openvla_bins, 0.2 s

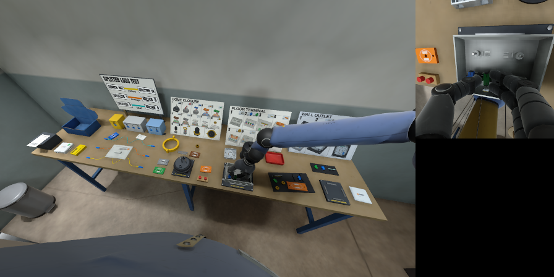R 174 234 859, -22 63 75, 95 31 2, 14, tips 0 -17 176, 15 19 178, -15 19 178. Base. Camera 845, 0 -67 -74

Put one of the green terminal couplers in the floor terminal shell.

128 128 128 128 128 128 23 128 126 128 128 129 129 128 128 128 128 128 128
